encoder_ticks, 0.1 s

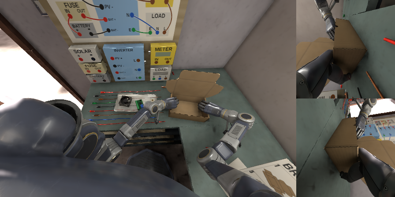R joints 11 28 23 61 52 -90 -144, 573 -226 30, 67 23 -70, -15 97 17, 29, tips 14 24 124, 21 68 125, 4 68 125, -12 69 121, -27 72 109. L joints 2 5 -24 88 30 -33 -82, 529 1 29, 71 4 -70, -22 96 -17, 29, tips 14 -24 124, 21 -68 125, 4 -69 125, -12 -70 122, -27 -72 110. Torso joints 615. Base. Head 20 55. Camera 100 24 665, 53 20 -82, 35 -94 0
2170,2366,2313,2745,2641,1030,410,29,14,24,124,21,68,125,4,68,125,-12,69,121,-27,72,109,2074,2105,1777,3044,2385,1669,1112,29,14,-24,124,21,-68,125,4,-69,125,-12,-70,122,-27,-72,110,615,0,0,2048,2281,2679

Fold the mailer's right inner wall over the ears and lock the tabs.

2168,2368,2312,2770,2642,1016,433,29,15,24,125,21,69,125,4,69,125,-12,69,121,-27,72,109,2072,2108,1779,3069,2367,1646,1133,30,14,-24,124,21,-69,125,4,-69,125,-12,-70,122,-27,-72,110,615,0,0,2048,2280,2679
